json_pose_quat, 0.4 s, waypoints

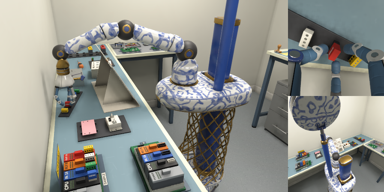R 694 -31 41, 3 8 -100, 29 95 8, 32, tips 0 -24 146, 21 12 147, -21 12 147. Base. Camera 616 1037 578, -26 -85 -45, -96 30 0
{"arm": {"position": [0.694, -0.031, 0.041], "rotation": [0.007, 0.148, 0.988, 0.042], "gripper": 0.032, "thumb": [0.000, -0.024, 0.146], "index": [0.021, 0.012, 0.147], "middle": [-0.021, 0.012, 0.147]}, "base": [0.000, 0.000, 0.000]}

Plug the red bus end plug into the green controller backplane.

{"arm": {"position": [0.694, -0.031, 0.039], "gripper": 0.025, "thumb": [0.000, -0.020, 0.146], "index": [0.016, 0.009, 0.147], "middle": [-0.016, 0.010, 0.147]}}
